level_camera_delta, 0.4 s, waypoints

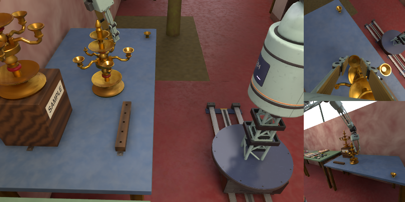R -204 536 1092, 18 97 19, 72 0 -69, 49. Base. Camera 784, 0 67 74, 100 0 0

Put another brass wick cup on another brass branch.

R500507500500500500490 B500500500
